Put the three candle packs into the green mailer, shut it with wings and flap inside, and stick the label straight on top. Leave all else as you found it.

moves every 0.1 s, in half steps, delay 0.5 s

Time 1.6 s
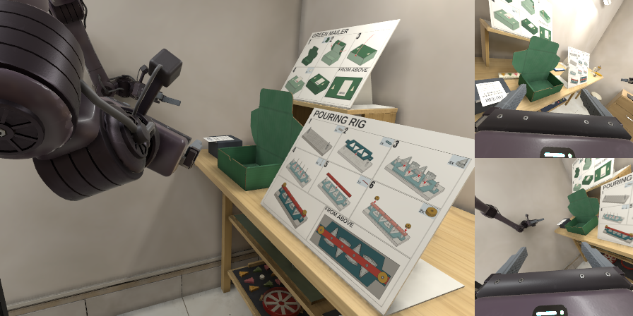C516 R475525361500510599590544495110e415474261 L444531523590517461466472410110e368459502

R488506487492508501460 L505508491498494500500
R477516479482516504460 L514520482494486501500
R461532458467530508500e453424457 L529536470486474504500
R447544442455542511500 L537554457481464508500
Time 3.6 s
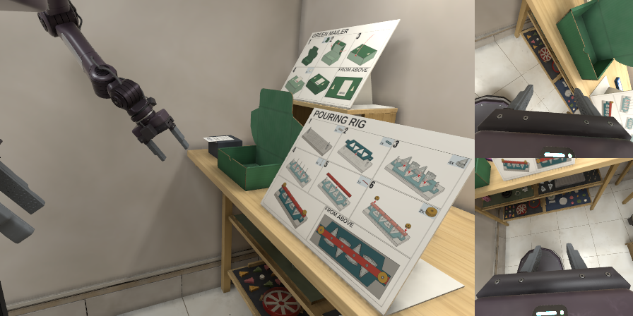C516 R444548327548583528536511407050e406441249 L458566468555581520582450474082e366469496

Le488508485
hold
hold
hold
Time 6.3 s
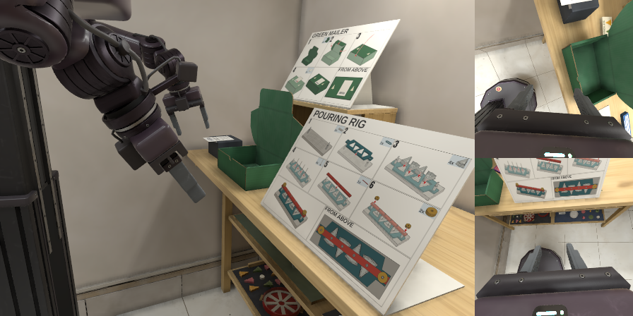C516 R491548357544583535550511414050e465441275 L472551486525594525596473503082e378472502

B545517525
B540515522
L496498498 B534512518
B527509514
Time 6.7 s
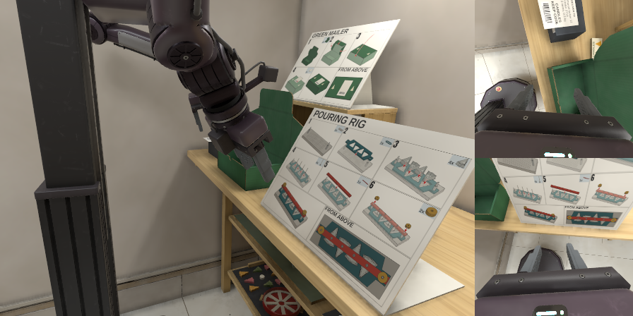C516 R518548380540583539558511419050e500441295 L486551507522594527596474512082e391472512

B519507510
B511505506
B504502503
hold
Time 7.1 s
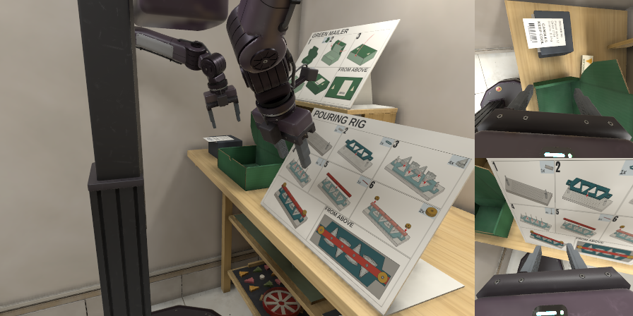C516 R537548400537583542564511424050e525441314 L496551524520594529594474519082e400472522

hold
hold
hold
hold
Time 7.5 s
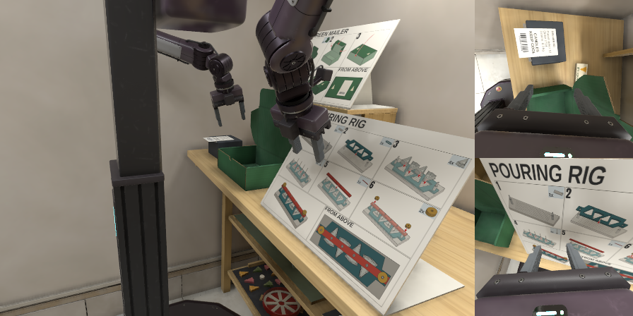C516 R545548409535583543566511426050e536441322 L499551531519594529594474523082e404471527

hold
hold
hold
L500500516498496502500
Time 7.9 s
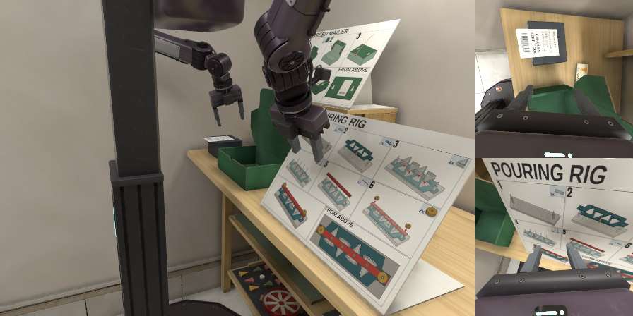C516 R544548409535583544566511426050e536441323 L498551531520594530594473523082e404472526

L504500538496494504500
L507504556495492507500e548606376
L510508567495490511500e593616380
L517514575493490509500e630610404
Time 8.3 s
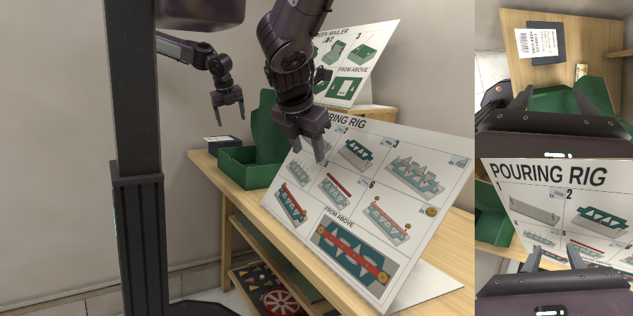C516 R545548409535583543566511426050e537441323 L499551531519594529594473523082e404472526

L532526579489490507500e645590451
L545536577487492506500e639562498
L558540568484496502500e623538532
L565546555480500498500e606522548
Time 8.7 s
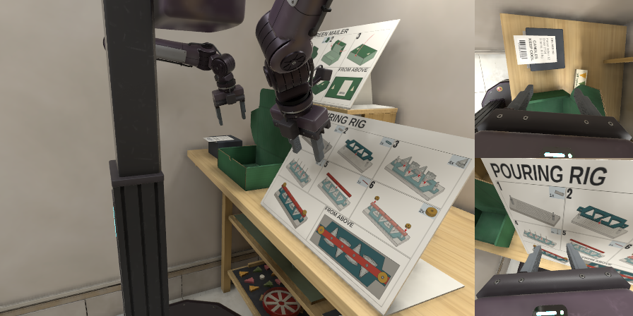C516 R545548409535583543566511426050e537441323 L500552539516595528593477527082e408486508

L569554536475502497500e597510553
L568560514470504498500e593498555
L568566498461504497500
L563562486457506495500
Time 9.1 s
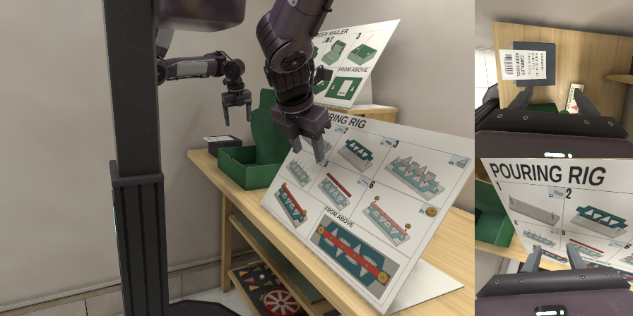C516 R545548409535583543566511426050e536441323 L507557555509597521592484535082e437505496

L552552480459508495500
L536536482469506496500
L517518488484502498500
L505504493494500499500
